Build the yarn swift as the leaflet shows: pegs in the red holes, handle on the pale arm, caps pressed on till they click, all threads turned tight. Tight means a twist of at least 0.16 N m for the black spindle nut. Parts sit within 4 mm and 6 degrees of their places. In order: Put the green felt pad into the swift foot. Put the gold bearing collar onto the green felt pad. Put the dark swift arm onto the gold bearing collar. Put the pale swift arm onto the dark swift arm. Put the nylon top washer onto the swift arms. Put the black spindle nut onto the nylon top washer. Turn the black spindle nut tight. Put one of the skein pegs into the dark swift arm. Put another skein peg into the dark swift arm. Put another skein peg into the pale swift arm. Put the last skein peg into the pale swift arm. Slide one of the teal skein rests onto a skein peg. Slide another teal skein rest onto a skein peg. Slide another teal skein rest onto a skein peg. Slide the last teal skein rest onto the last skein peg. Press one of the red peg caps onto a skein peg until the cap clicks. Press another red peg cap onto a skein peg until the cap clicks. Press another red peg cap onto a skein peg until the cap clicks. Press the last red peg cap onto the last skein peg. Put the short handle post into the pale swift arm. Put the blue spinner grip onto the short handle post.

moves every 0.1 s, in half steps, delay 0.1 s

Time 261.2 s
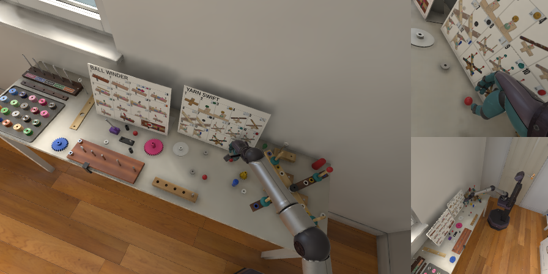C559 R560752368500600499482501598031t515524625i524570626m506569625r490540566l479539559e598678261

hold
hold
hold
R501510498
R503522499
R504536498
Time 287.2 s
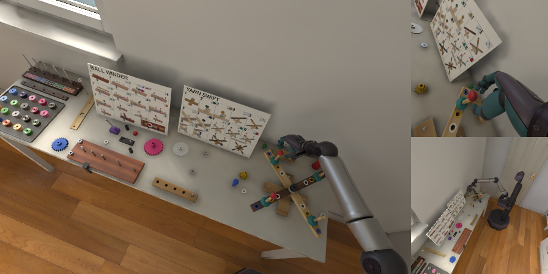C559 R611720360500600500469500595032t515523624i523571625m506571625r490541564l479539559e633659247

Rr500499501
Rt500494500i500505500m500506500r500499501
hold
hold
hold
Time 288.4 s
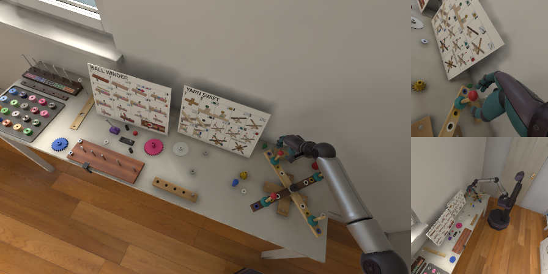C559 R611719360508600504466499594043t514518624i523576625m506576625r490540566l478539559e631657246

R490494489518486466500
R490494489518484466500
R492496490519484467500
R492498490519484467500
R490500489519484467500
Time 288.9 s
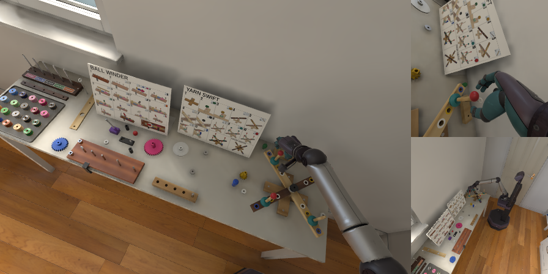C559 R609718359529594517456497590043t514518624i523576625m506576625r490540566l478539559e625653241

R490502489518486466500
R490502489518486466500
R490502489518486466500
R492502490518484466500
R492502490519484467500
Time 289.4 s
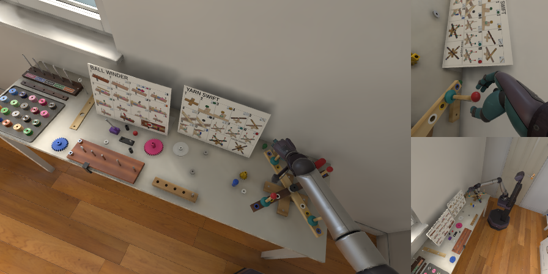C559 R608719358547582532446498584043t514518624i523576625m506576625r490540566l478539559e618649236

R493504491517486471500
R493502491516488477500
R495500492509492484500
R499500495505496491500
hold
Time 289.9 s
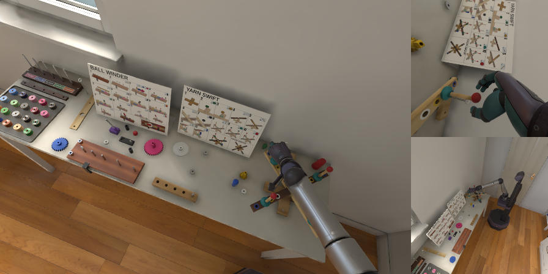C559 R607719357558568545439500579043t514518624i523576625m506577625r490540566l478539559e609647233

hold
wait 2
R502500497t501503500i500499500m500499500
R504500498t501507500i500497500m500497500r500500498l501500499
Rt500510500i500490500m500490500r500500501l501500500
Rt500511500i500489500m500489500r500500501
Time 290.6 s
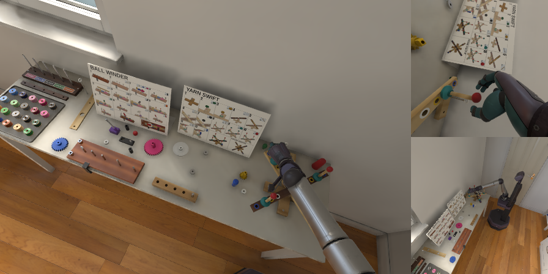C559 R607719357558567546438500579040t515520624i523575625m506576625r490540566l478539559e607647232

Rt500505500i500492500m500492500r500500501l500500501
Rt500504499i500499499m500499499r500500499
Rt501509498i500497499m500497499r500500497l500500498
Rm500498499
Rt500503500i500498500m500499500r500500497l501500497
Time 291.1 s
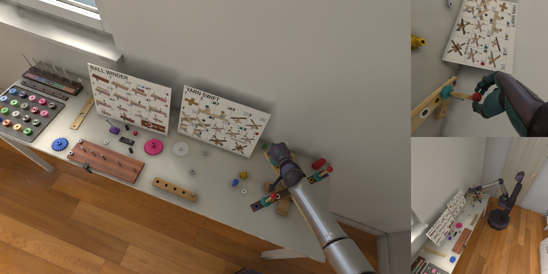C559 R607719357558567546438500579021t515530624i524566625m506566624r490540565l479539559e608647233

Rt500503499i499496499m500499499r500500497l501501497
Rt500504499m500498499r500500497
Rt501506498r500500497l500501498
Rt501507498i499495499m500497500r500500497l500500498
Rl500500498
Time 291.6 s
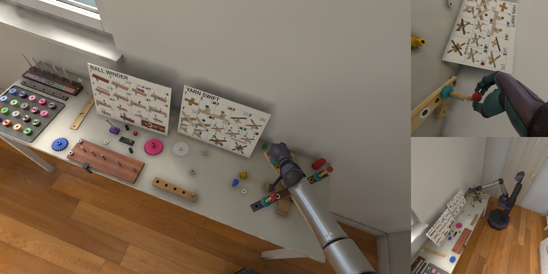C559 R607719357558567546438500579019t515531624i523566625m506565624r490540561l479540555e608647233

Rt501507498r500501497l500501498
R499490497t501508498i499494499m500496499l500501498
R498480496499502502500
R501478498495504509500r500501499l500501499
R506480501488506516500
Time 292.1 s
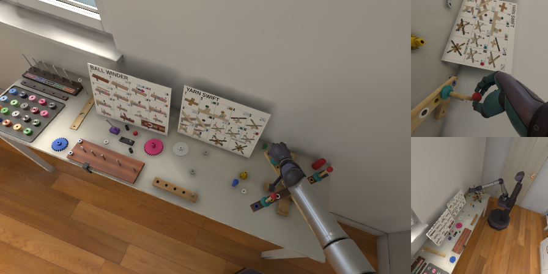C559 R607718357558567546438500579018t515531624i523565625m506564625r490541557l479541552e608647232

R511484504484508523500
R512484507480510530500r499501499
R512484507479512532500
R514484508478512533500
R514484508477512535500
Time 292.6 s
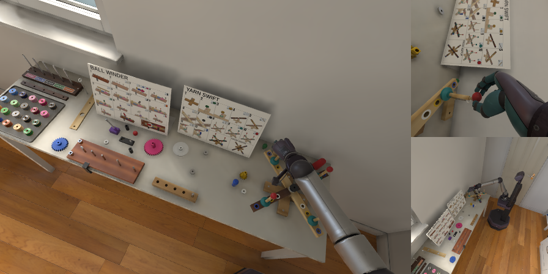C559 R608716358550580535443500582018t515531624i523565625m506564625r490542556l478542551e617648235

R514486508477512535500
R514484508479512536500
R514486508480512534500
R516486509481512535500
R517486507481512535500
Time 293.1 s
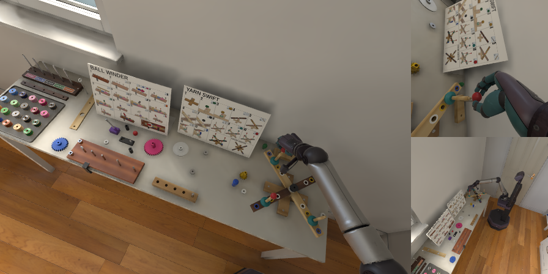C559 R610714359531593518450500587018t515531624i523565625m506564625r490542556l478542551e626653241

R518488508480514537500
R517488507483512536500
R515490506485512533500
R513490505487510530500
hold
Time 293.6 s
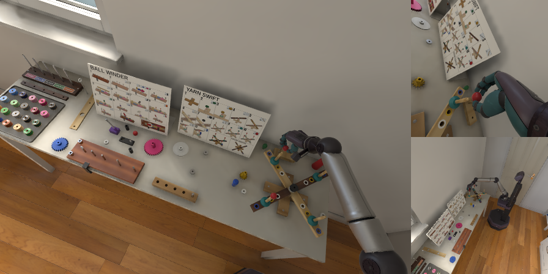C559 R612712361509600504458500591018t515531624i523565625m506564625r490542556l478542551e632659247

hold
hold
hold
hold
R498510492t501512497i499492498m500494498r500501500
R494520487t501513496m500494497
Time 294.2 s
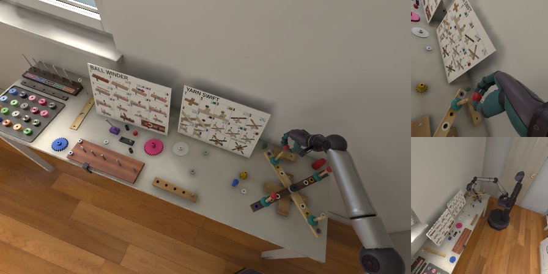C559 R613711361500600500461500592018t515531624i523565625m506564625r490542556l478542551e634661249

R494526487t501514496i499491497m500493497
R496526491t501512497i500493498m500494498
R499524495
R500520496
R500520496m500495498
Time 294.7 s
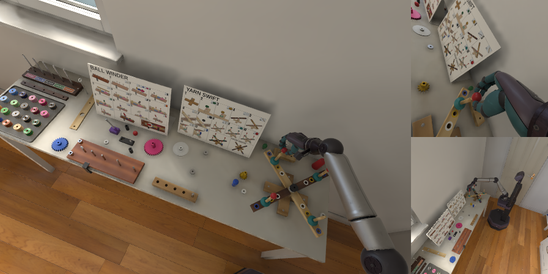C559 R612716360500600500461500592018t515531624i524564625m506563624r490543556l478542551e634660248

R501520498t501511497i499494499
R500524500m499496498
R499530502t502513496i498493498m499494497
R498534503t503521493i498489496m499491496
R498536503t504528489i497486495m500487495
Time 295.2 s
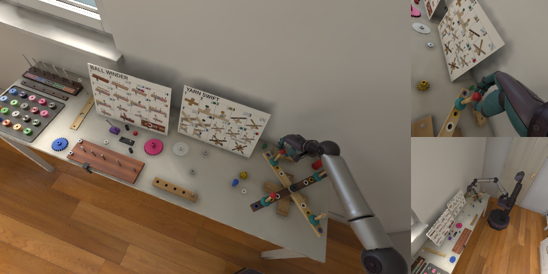C559 R611720360500600500461500592017t515531624i524564625m506563624r490543556l478542551e635661248

R501536503t504531487i497484494m500486494
R500526500t504533484i497482493m500484493
Rt504533485
R502522497497500501500
R502520497t503532485
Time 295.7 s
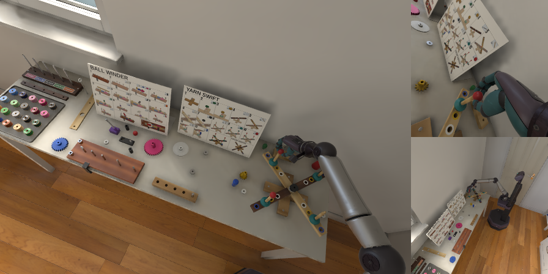C559 R611724361500600501461499592015t516533623i524564625m506563624r490543556l478542551e635662250

hold
hold
R502506492t502529487i497484494m499485493
R503492490t502525490i497486495m499488495
R504478489t501521492i498488496m500489496
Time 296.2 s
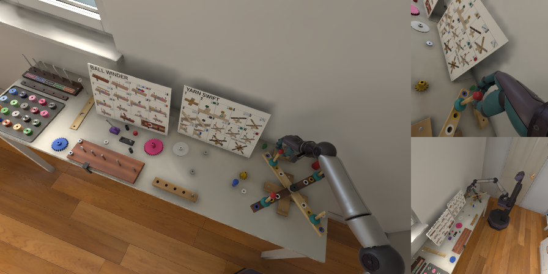C559 R611724361500600501461499592015t516533623i524564625m505563624r490543556l478542551e635662250

R504468489t501518494i498489497m501491497
R503462490t500516495i499490497m501492497
R501462494t500513496i498492497m500493497
Rt500509497i499494498m500496498l500500499
Rt500509498i499495499m500496499
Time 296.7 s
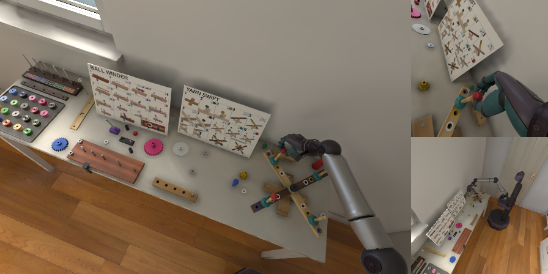C559 R612718360500600500461500592017t515531624i524563625m506563624r490543556l478542551e635661248

Rt500510497
Rt500513496i499494498m500495498
R502496497t501512497
Rt501511497
hold
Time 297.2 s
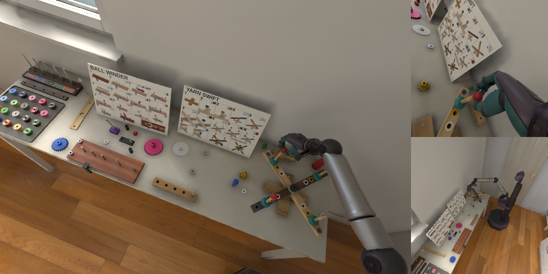C559 R612717360500600500461500592017t515531624i524563625m506563624r490543556l478542550e634660248

hold
R499504497t501513496
R498508496
R496514495
R496514495t501510498i499495499m500496499
R496510495t500503500i500498500m500498500
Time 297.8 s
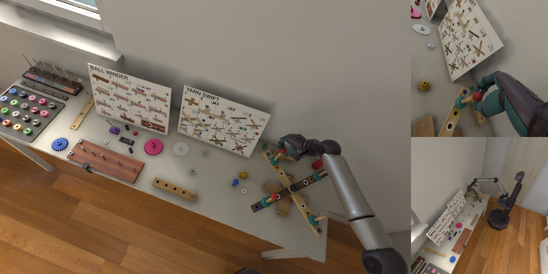C559 R611719360500600500461500592017t515532624i524564625m506564624r490543556l478542550e634660248

Rt500499500i500501500m500501500
Rt500497500i500503500m500503500
Rt500495500i500505500m500505500
Rt500496500i500504500m500504500
Rt500496500m500502500r500499502l500499501
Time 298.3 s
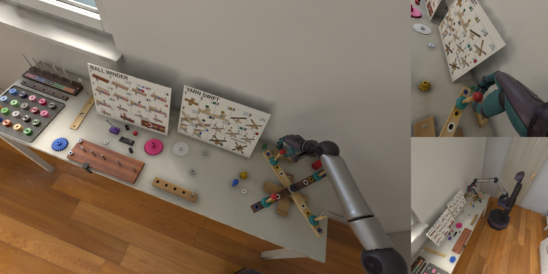C559 R611720360500600500461500592025t515527625i525568625m506567624r490543556l478542550e634660248

Rt500497500m500501501r500500504l500499503
Ri499501500m500501501r500499504l501498506
Rr500497504
Rm500501500r500498504l501499502
Rr500499505l500500502
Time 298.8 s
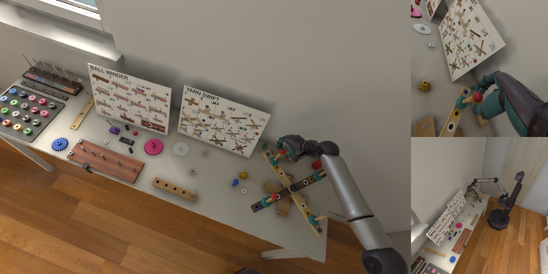C559 R611720360500600500461500592031t515524624i524570625m506569625r490541561l478539556e634660248

hold
Rr500500502
Rr500500501l501500502
Rr500500501
hold
Rt500499500i500501500m500501500l500500501
R504498498500500504500
R504496498499500509500t500498500i500502500m500501500
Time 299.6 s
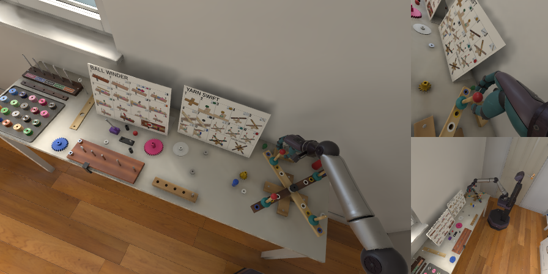C559 R611720360500600500461500592032t515523624i524570625m506571625r490540566l479539559e634660248

R505496499498500515500m500501500
R506494497497500521500t500498500i500502500m500502500
R506494497496500526500
R508494498495500527500t500498500i500502500m500502500
R508494498495500527500i500501500
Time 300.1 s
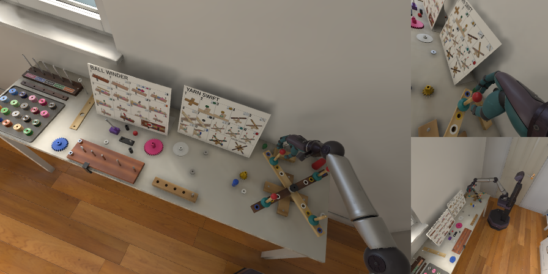C559 R611719360488599498461497592036t515521624i524573625m506573625r490540566l478539559e638662248

R506494497495500527500t501498500i500501500m500501500
R506496497496500526500m500501500
R505496499497500524500
hold
hold
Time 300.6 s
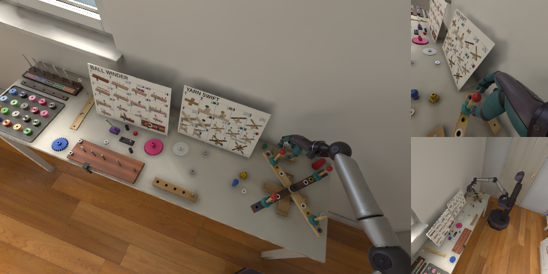C559 R611718360471595495462493592040t515519624i524574625m506574625r490540566l478539559e644665249

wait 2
Rt500501500
Rt500506499i500498500m500498500r500500499
R500496496t500505500i500496500m500495500r501500500
Rt500511500i500489500m500488500r501500500
Rt500502500i500499500m500499500r499500500
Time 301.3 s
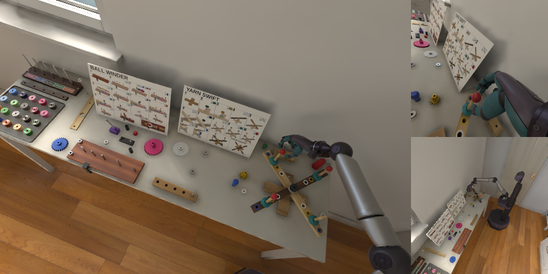C559 R611718360469595495462492592034t515523624i524572625m506573625r490540566l478539559e646666250

Rt500510498i499496499m500496499r499500498l500500498
Rt500503500i500495500m500496500r499500500l501500500
Ri500496500m500495500
Rt500497501i500501500m500501500
Rt500506498i500500499m500499499r500500499
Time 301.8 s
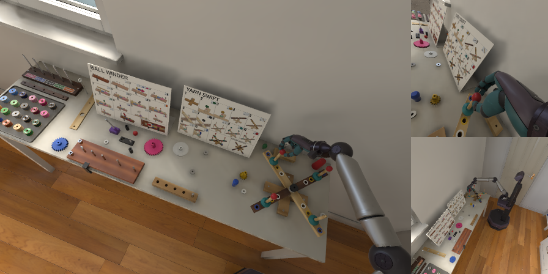C559 R611718359469595495462492592020t515530624i524564625m506565626r490540566l479539559e646666250

Rt501515495i499496498m500496497r500500497l500500497
Rt502520494i499490498m500490497
Rt501516495m500489496r500500497
R499498497500500496500i499491498r500500497l501501498
R499498497502500492500l501501498
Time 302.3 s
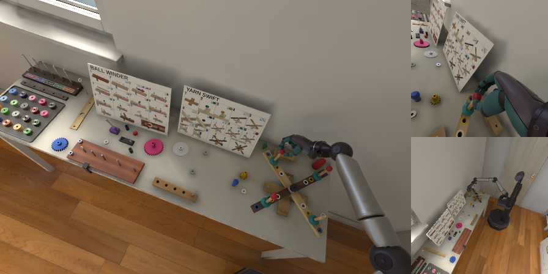C559 R611718359469595495462492592016t516534623i524564625m506565625r490540563l479539557e646666249

R497496498504500486500m499490496r500500497l501501498
R495496497503500479500r500501497l500500498
R495496497505500473500
R493498496507500469500i499493498r500501497l500500498
R493498496508500467500
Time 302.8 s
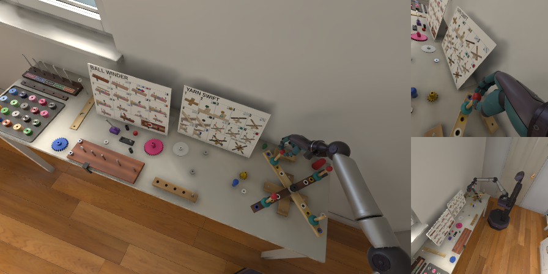C559 R611718359479598497461495592016t516533623i524563625m506565625r490541559l479540554e642664249

R493498496508500467500
R495498497506500471500r500501499l500501499
R495498497505500475500
R498498496504500481500
R498498496504500486500t501514495r500501499l500501499
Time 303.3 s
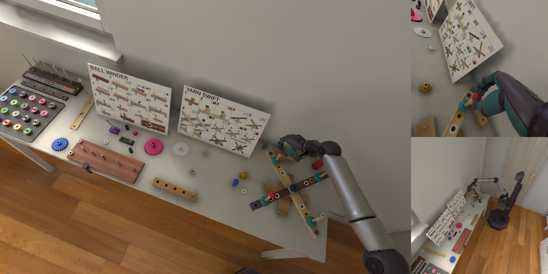C559 R610718360499600501461499592016t516533624i524563625m506565625r490542557l478541552e634660247

hold
hold
hold
hold
R504498498
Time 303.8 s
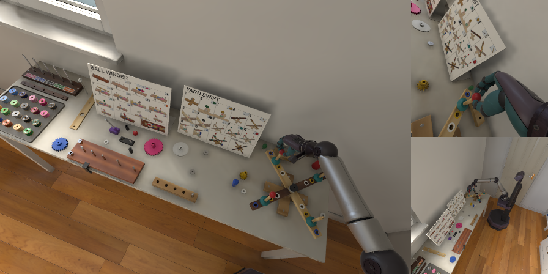C559 R610718359505600502461500592016t516533624i524563625m506564625r490542556l478542551e632658247

R505498499501500503500
R510500499501500505500
R510500499500500507500
R510500499500500507500
R509498501500500507500
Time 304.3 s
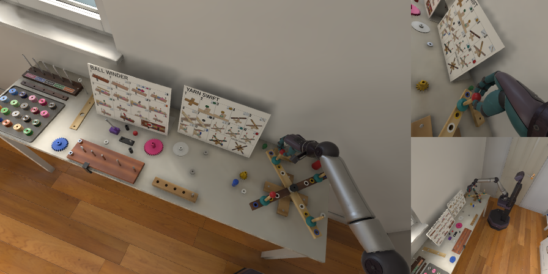C559 R611718360503600503461499592016t516533624i524563625m506564625r490542556l478542551e633659246

R509498501500500507500
R511500502500500507500
R512500500500500507500
R510500499499500509500
R507498500499500509500
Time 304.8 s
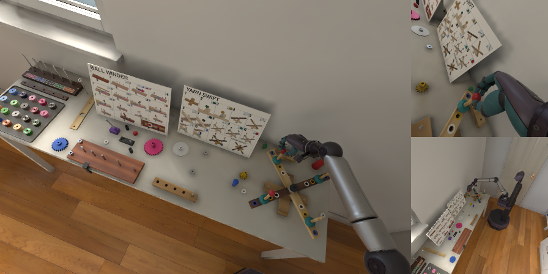C559 R612719360498600503461497592016t516533624i524563625m506564625r490542556l478542551e636660247

R507498500500500507500t499514496m500492497r499501500
R507498500
hold
hold
Rt501513496i499494498
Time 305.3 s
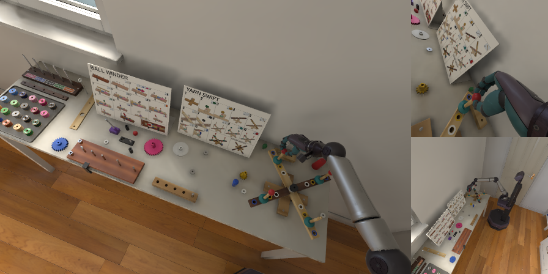C559 R613719361493600503461495592016t515533624i524563625m506564625r490543556l478542551e638661247

Ri499495498
Rt500512496m500493497
R502498497499500502500t500511496
R502498497499500506500t500512496
R504498498497500510500t501513496
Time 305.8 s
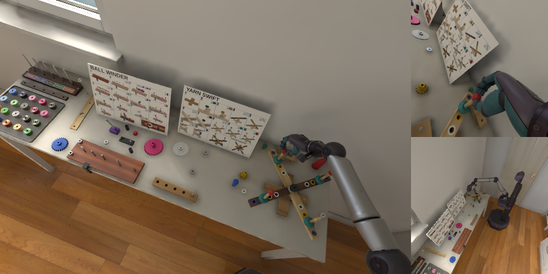C559 R613719361493600503461495592016t515532624i524563624m506564625r489543556l478542551e638661247

R505500499495500516500t501515495i499494498m500492497
R507500500494500522500t501516494i499493498
R507500500493500524500t501517494m500490496
R505498499493500524500
R505498499495500520500t501516495i499492498
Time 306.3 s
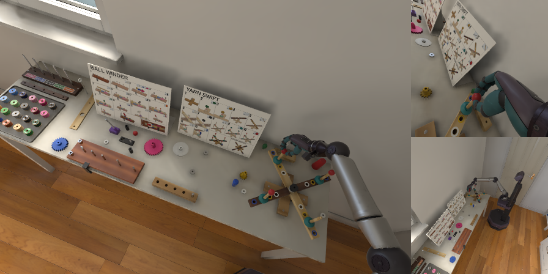C559 R614719361482598499462494592015t515533623i524563624m506564625r489543556l478542551e642663249

R505498499494500518500
R504500498497500512500
R504500498497500510500
hold
R501498498t501515495i498494498m500491496
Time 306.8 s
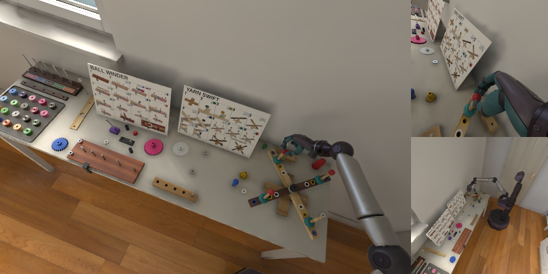C559 R614719361471596496462492592015t515533624i524562625m506564625r489543556l478542551e645667250

Rt501514496m500491497
Rm500492497
Ri499494498
hold
Rt501513496i499495498
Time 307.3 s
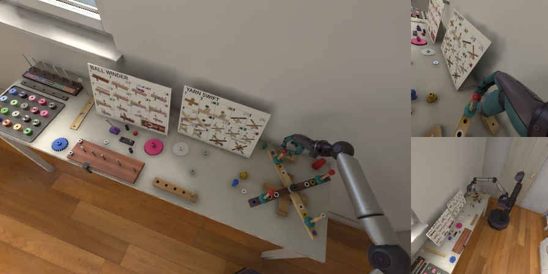C559 R614719361470595495462493592016t515532624i523562625m506564625r489543556l478542551e646667250

R505496499t501512496
R509494501i499495499
R512494503
R512494503t501510497i499496499m500494498
R509494501t500503499i500499499m500498499
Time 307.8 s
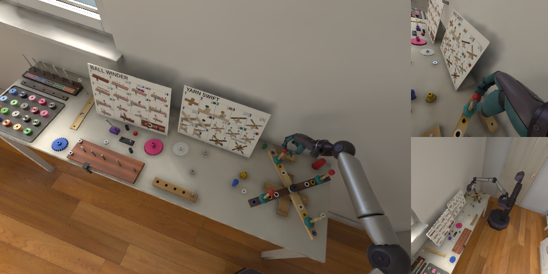C559 R615718361470595496462493592016t515532624i523562625m506564625r489543556l478542551e646668251

Rt500499500i500501499m500501500
Rt500497500i500503500m500503500
Rt500495500i500505500m500505500
Rt500487500i500513501m500512500r500498503l501498503
Rt500489500i500510501m500509500r500499503l501497505
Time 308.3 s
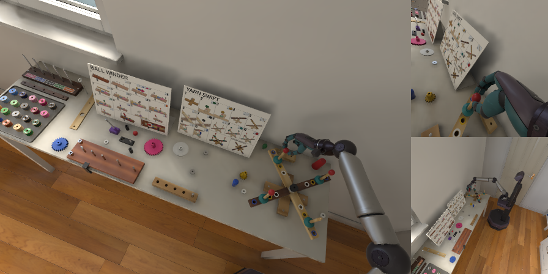C559 R616718362470595495462493592024t515528624i523567624m506568625r489543556l478542551e646668251

Rr500498507l501497505
Ri500501500r500500504l500499505
Rr500500503
Rr500500502l500500503
R499498497502502497500r500500502
R499498497503502490500r500500502
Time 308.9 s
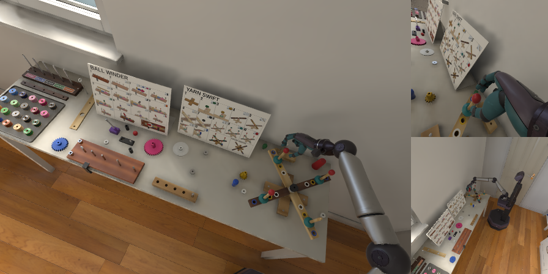C559 R616718362470595495462493592042t515518624i523575625m507576625r490541563l478539558e646668251

R498498496504504481500r500500502l501500501
R496500495504504474500
R495502497503504467500r500499501
R492500498504504465500
R495502497503504467500
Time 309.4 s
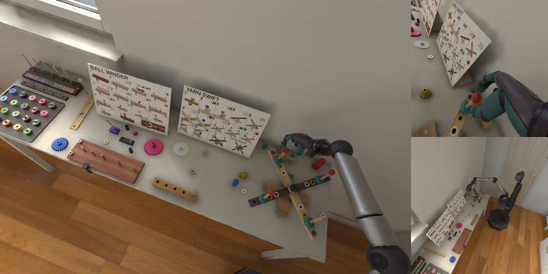C559 R616718362482598498464495593042t515518624i523575625m507576625r490541566l479539560e642664250

R497500498503504472500
hold
R499498497502502489500
hold
hold
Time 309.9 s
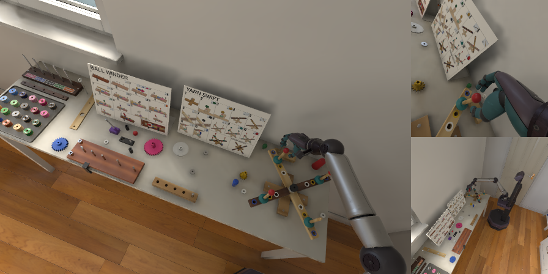C559 R616719362499600500466500594042t515518624i523575625m507576625r490540566l479539560e635661249

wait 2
R502500497t500504500i500498500m500498500l500500499
Ri500496500m500496500l500501500
Rt500511500i500489500m500488500l501500500
Rt500510500i500489500m500488500l501500500
Rt500503500i500499500m500499500
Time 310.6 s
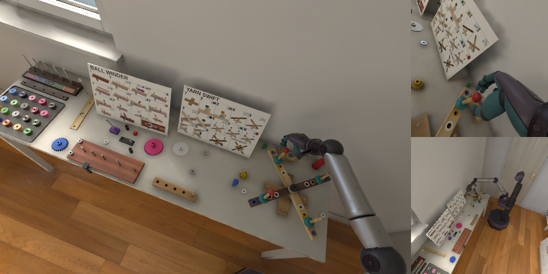C559 R616719362500600500466500594033t515523624i524571625m507571625r490540566l479539560e635661249

Rt500508498i500497499m500497498r500500498l500500498
Rt501513496i499495498m499495497r500500497l500500497
Rt501513497i499492498
Rr500500497l501500497
Rm500495499r500500497
